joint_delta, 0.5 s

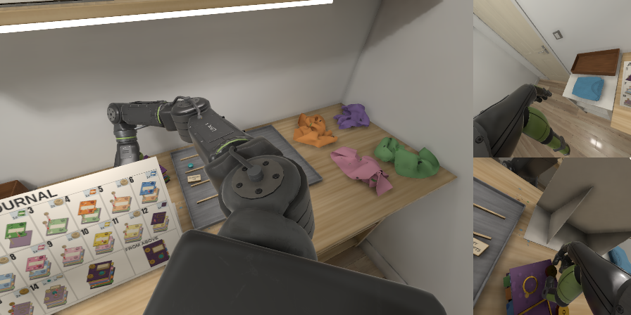R joints 71 51 -82 42 115 -95 -124, 475 -440 67, 2 -7 -100, -38 92 -7, 15, tips 18 27 106, 18 68 108, 6 45 69, -10 42 62, -22 40 56. L joints 126 44 -82 88 89 -98 44, 498 221 524, 0 0 -100, -100 0 0, 96, tips 15 12 123, 21 -106 124, 4 -106 125, -13 -107 122, -28 -104 102. Torso joints 451. Base. Head -75 45. Camera 45 -80 623, 18 -69 -70, -97 -26 0

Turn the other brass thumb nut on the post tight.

R500500500500500500500492t487506500i512493500m500500499r500500500l501500500 B500500500
